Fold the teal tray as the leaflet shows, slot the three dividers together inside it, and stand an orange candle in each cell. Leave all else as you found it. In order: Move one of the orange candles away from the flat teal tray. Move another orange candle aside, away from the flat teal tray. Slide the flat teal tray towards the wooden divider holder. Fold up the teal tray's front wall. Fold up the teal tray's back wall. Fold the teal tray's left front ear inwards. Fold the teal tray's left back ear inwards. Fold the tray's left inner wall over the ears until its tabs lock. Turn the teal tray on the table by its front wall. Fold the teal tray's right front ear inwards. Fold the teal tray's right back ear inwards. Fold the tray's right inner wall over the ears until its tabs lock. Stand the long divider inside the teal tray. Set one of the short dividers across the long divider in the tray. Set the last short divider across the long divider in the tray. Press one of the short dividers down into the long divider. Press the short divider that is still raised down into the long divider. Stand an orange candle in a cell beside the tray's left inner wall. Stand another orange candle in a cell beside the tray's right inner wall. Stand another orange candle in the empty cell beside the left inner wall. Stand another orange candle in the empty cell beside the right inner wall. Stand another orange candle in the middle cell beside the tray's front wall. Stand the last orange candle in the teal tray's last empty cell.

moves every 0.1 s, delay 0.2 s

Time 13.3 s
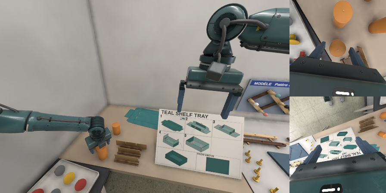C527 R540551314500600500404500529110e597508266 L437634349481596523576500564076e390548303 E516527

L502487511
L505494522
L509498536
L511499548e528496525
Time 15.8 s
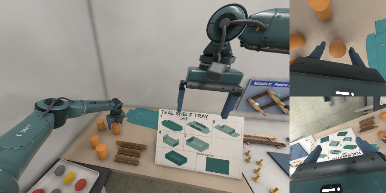C527 R540551314500600500404500529110e597508266 L447638394481595523577500564076e422556322 E516527

Le501497501
hold
L501499500
hold
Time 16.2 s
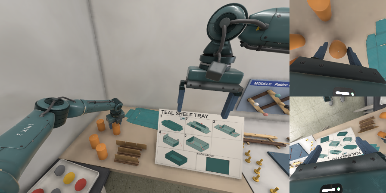C527 R540550314500600500404500529110e597508266 L447637394481595523577500564057e422555322 E516527

hold
hold
L500500500500500500492
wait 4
L500488499
L500477499
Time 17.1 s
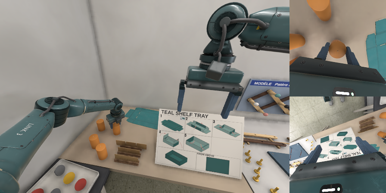C527 R540550314500600500404500529110e597508266 L447637394481595523577500564051e422554322 E516527

L500475500
L498480499
L489483495499500500500
L478485491
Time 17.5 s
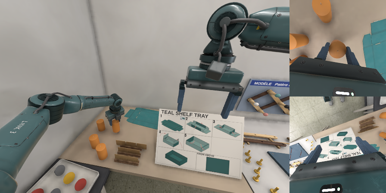C527 R540550314500600500404500529110e597508266 L447629394481595523577500564051e420551322 E516527

L466482487499499500500
L458479484e465485482
L456478485
L456482488
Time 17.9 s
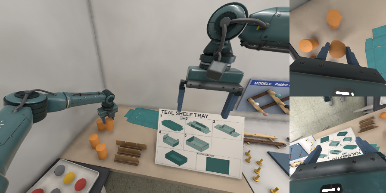C527 R540550314500600500404500529110e597508266 L436622390481596522576501565051e410547318 E516527

L457495490501501500500
L458509491
L459523491
L464529493
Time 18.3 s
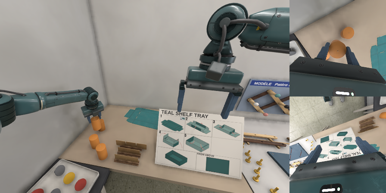C527 R540551314500600500404500529110e597508266 L416617385481596522577500564051e396544308 E516527

L475526495
L485520497
L494519499e502503502
L498520500
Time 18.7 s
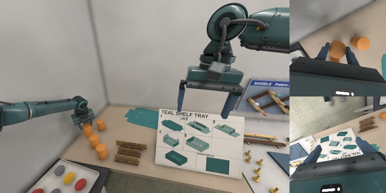C527 R540551314500600500404500529110e597508266 L403629382481596522577500564051e390548303 E516527

L501516500
L500511500
hold
hold
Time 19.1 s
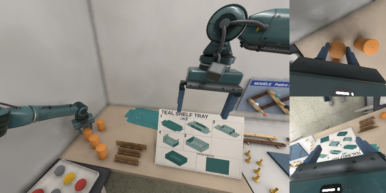C527 R540551314500600500404500529110e597508266 L402637381481596522577500564051e391551304 E516527

hold
L500500500500500500525
hold
hold
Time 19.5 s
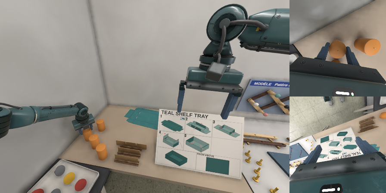C527 R540551314500600500404500529110e597508266 L402638382481596522577500564052e392551305 E516527

hold
hold
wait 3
L500487500
L500475500
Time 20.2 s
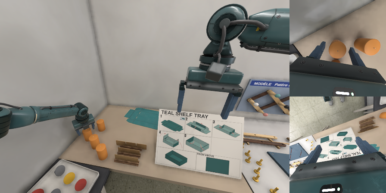C527 R540551314500600500404500529110e597508266 L402638382481596522577500564076e392551305 E516527

L501473499
L502479499500499500500
L512486500501495498500
L523492500502490495500
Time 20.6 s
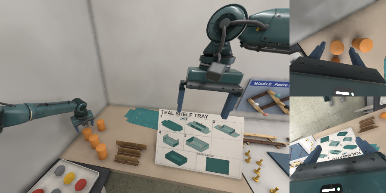C527 R540551314500600500404500529110e597508266 L402629382481596522577500564076e390549303 E516527

L539494500502484493500e510495509
L551495500502479491500e516494515
L557497500503476490500
L558499500503476490500
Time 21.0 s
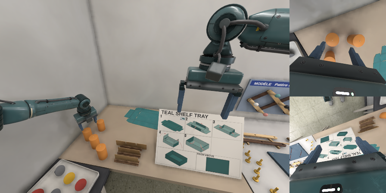C527 R540551314501600500404500529110e597508266 L412625381484596522566494575076e391547304 E516527

L558501500502476490500
L558503500501476489500e526500518
L558506499501476489500
L558507499501475490500
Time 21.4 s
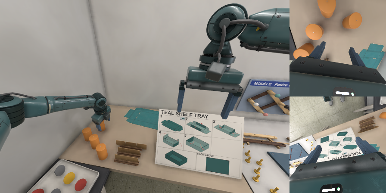C527 R540551314501600500404500529110e597508266 L437624381490597521533483593076e400547312 E516527

L557508499500475490500
L557508500499475490500
L558506500499475490500e536505513
L558504500499474489500e538503512
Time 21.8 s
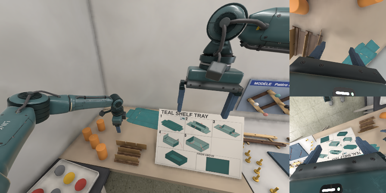C527 R540551314501600500404500529110e597508266 L463627381497598520494480598076e413548319 E516527

L556503500498474490500
L552504500498476491500
L541505500499481492500
L526505500499487495500
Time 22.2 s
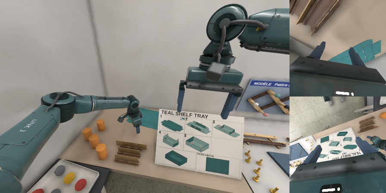C527 R540551314501600500404500529110e597508266 L488629380504598518455486588076e430551324 E516527

L512503500499494497500
hold
L500500500
hold
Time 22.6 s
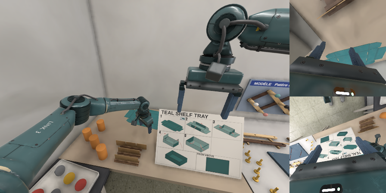C527 R540551314500600500404500529110e597508266 L501631380509598517437492577076e440555325 E516527

B501500500
B508501503
L500500501 B521503507
B535505512
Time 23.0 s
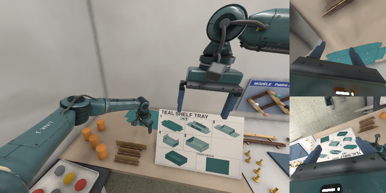C527 R540551314500600500404500529110e597508266 L501631380509598517437492577076e440555325 E516527

B547507517
B555509520
B557509520
B556509520
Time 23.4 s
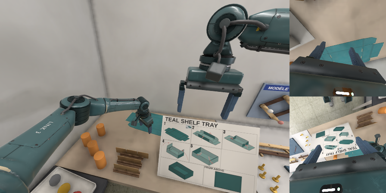C527 R540551314500600500404500529110e597508262 L501631380509598518437492577076e440555323 E516527

B551508518
B543506515
B531504511
B516502506
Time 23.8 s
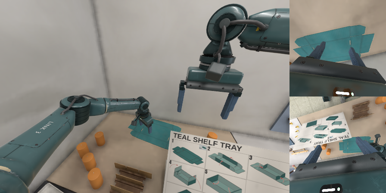C527 R540551314500600500404500529110e597508262 L501631380509598517437492577076e440555323 E516527

hold
hold
hold
hold
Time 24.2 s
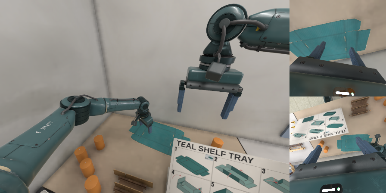C527 R540551314500600500404500529110e597508266 L501631380509598517437492577076e440555325 E516527

hold
hold
hold
hold
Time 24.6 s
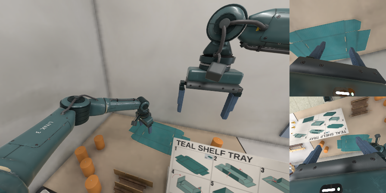C527 R540551314500600500404500529110e597508266 L501631380509598517437492577076e440555325 E516527

hold
hold
hold
L504506500500499500460
L508513499500498500460
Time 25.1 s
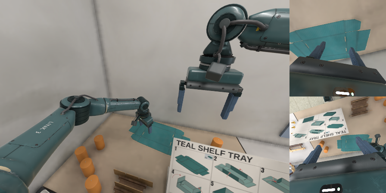C527 R540551314500600500404500529110e597508266 L501631380509598517437492577076e440555325 E516527

L510516499500498500460
L509515500500498499460
L510515499500498499460
L509515499500498500460
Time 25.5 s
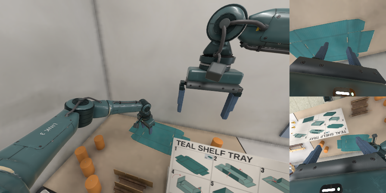C527 R540551314500600500404500529110e597508266 L503636380509598518435492576054e443558325 E516527

L508515500500498500464
L507516500500498500500
L505517500
L503517500500499499500
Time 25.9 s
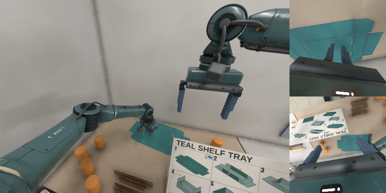C527 R540551314500600500404500529110e597508266 L507642380509598518433493574018e448562324 E516527

L501516500
L500515500
L500513500
L500510500
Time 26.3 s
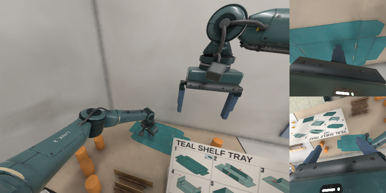C527 R540551314500600500404500529110e597508266 L509650380509598518432494573000e452567323 E516527

L500506500
hold
hold
L490505496
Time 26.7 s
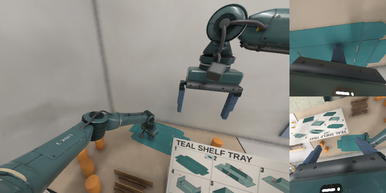C527 R540551314500600500404500529110e597508266 L509653380510598518432493573000e454569323 E516527

L481505493e478494504
L474505492
L472506491
L472506491
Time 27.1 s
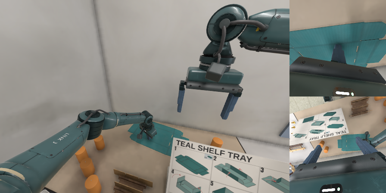C527 R540551314500600500404500529110e597508266 L506653379510598518432493573000e449568323 E516527

L473506490
L474506491
L478506493
L485506495
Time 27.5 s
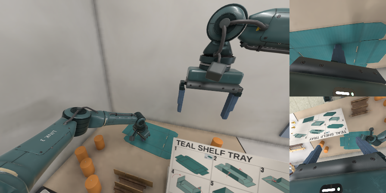C527 R540551314500600500404500529110e597508266 L495653375510598518432494573000e436565324 E516527

hold
hold
hold
L487506497
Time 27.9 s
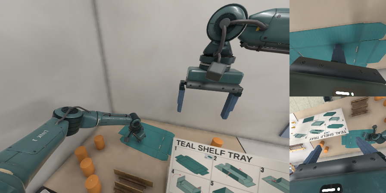C527 R540551314500600500404500529110e597508266 L490653374510598518432494573000e431564323 E516527

L477506494
L472506492e479495496
L472507490
L473507486
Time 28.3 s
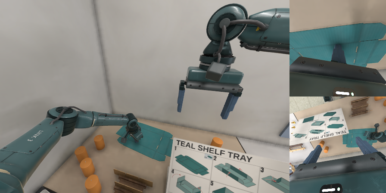C527 R540551314500600500404500529110e597508266 L484653372510598518432494573000e427564322 E516527

L475507481
L479507480
L484507481
L491507487
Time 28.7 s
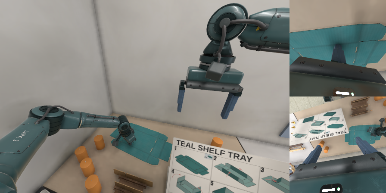C527 R540551314500600500404500529110e597508266 L475653367510598518432494573000e417561320 E516527

hold
L497507497499500501500
hold
hold
L496507490499500501500
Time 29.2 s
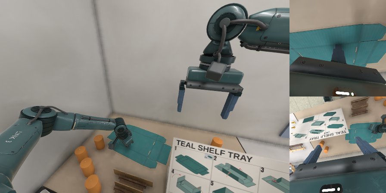C527 R540551314500600500404500529110e597508266 L472653363510598518432493573000e412560318 E516527

L494507482
L494507479
L495507482
L497507488
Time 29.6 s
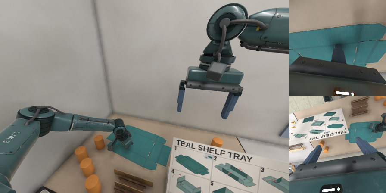C527 R540551314500600500404500529110e597508266 L471653360510598519432493573000e410560317 E516527

hold
hold
R495505502499503500460
R489512504498507501460
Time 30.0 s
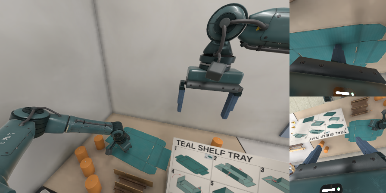C527 R540551314500600500404500529110e597508266 L470653356510598519432493573000e408560316 E516527

R481524506496511501460
R475535508495514502460 L498505497
R472543509495516502460 L498498497e499495500
R472544508495517501460 L499490498499502501500e498491500
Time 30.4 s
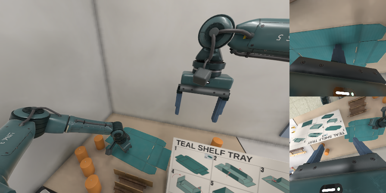C527 R535556315499600497408500538088e594510270 L470653356510598519432493573000e408560316 E516527

R473545506495517500460 L505489502499506501500
R474545505495516500460e477516519 L509494503498511501500
R473546505496515499460 L515498506497518500500
R473546504498515498460 L518500507496524500500
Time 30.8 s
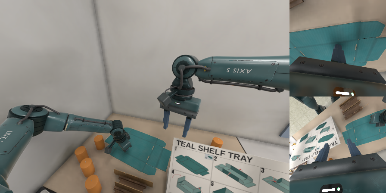C527 R523575318496599490420503560052e586517279 L471650355509598517435493576000e408558316 E516527

R474547502500514496465 L520501507496526500500
R475547501500513496500 L521501508496526499500
R475547500501513495500 L521501508497527498500
R476547499503513494500 L520501508497527498500
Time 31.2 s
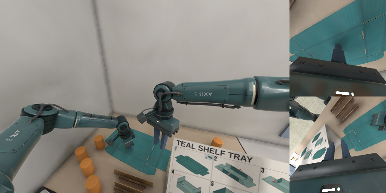C527 R511596320497599487436508576016e574525286 L478650358513599508462498593000e414559319 E516527

R476547497504513493500e464517508 L520501508498527497500e524507507
R476546497504514494500e463520506 L521501508498527496500
R475544500505519494500e467532505 L521500508498527495500
R476539502505523495500e476541503 L520500508498526495500
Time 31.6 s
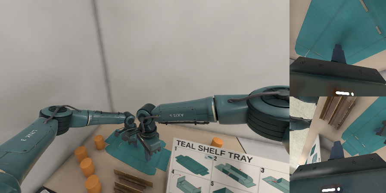C527 R501617319504599489453511588000e560534291 L487650362518598497502503600000e424563322 E516527

R479529504505526498500 L520501508499526494500
R484518507505527500500 L520501508500525494500
R488507509504527502500 L517501507500522494500
R490501510502527503500 L514502506500518495500
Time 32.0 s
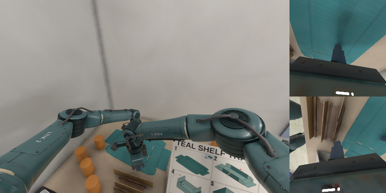C527 R490633320508600494485507599000e548548292 L496650365522596485541504591000e436567323 E516527

R491499510501527504500e501512500 L508506503500511497500
R492501509501525503500e503513499 L504510501500505498500
R495504507501519502500 L501512501
R495506505500513502500 L500512500
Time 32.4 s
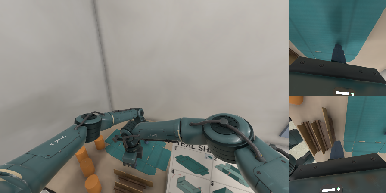C527 R485635324502600496526504597000e545552292 L502651368525595479563501577000e448572322 E516527

R498505503 L499513499
R500503502
R500501502500500500500 L499513499
hold
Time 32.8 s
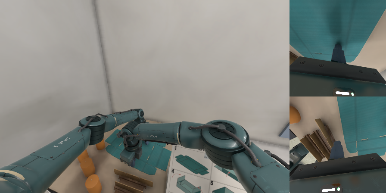C526 R483637327498600496545504589000e545555293 L503653369526594478564500577000e451573322 E516527

hold
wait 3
R500513502
R499526503e494524497
R499530503e495528495
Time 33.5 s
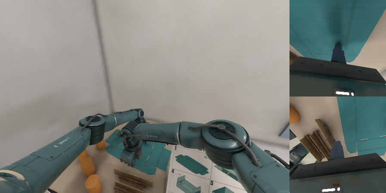C527 R483637327498600497545504589000e545555293 L503653369526594478564500577000e451573322 E516527

R500529503e493522495
R500522503
R500515502
R501508502
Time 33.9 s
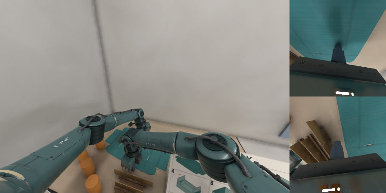C527 R483648328498600497545504589000e542565291 L503652369526594478564500577000e451573322 E516527

hold
hold
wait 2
R500502503
hold
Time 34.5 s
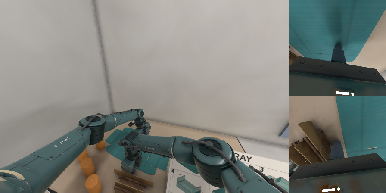C527 R483652328498600497545504589000e541567290 L503652369526594478564500577000e451573322 E516527

R500502502
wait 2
R502502504499505500500 L498514498
R504502506499509500500 L498514497
R505502508500506499500
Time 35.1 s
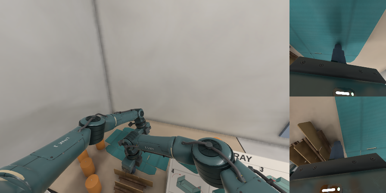C526 R483652328498600497545504589000e540568290 L503652369526594478564500577000e451573322 E516527

R505502508
R503502506500501500500e501505499
R503502506501501501500
R503500506506500506500
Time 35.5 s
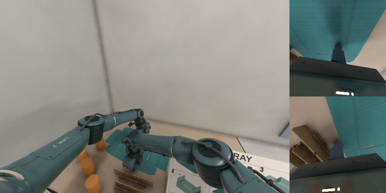C527 R484652330498600496552504585000e540568290 L503652369526594479564499577000e450573322 E516527

R503497506511498510500
R503495506512493508500
R503494506511488501500 L497514496
R502493506508490492500
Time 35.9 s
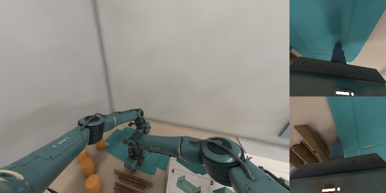C527 R485651330490599504551502586000e549567291 L503652369526594479564499577000e450573322 E516527

R502491507505495485500e478493500
R503490509505501482500e474499497
R504490510506504484500e478502496
R505490511509505491500e491502499
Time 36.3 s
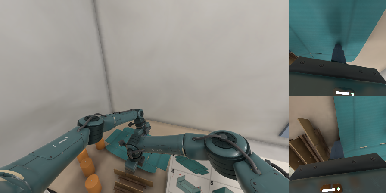C527 R485648331498599514539488591000e547563292 L503652369526594479564499577000e450573322 E516527

R505490512511505497500e504500501
R508490516511503500500e512497502
R510490520509501501500
R513495525505501502500
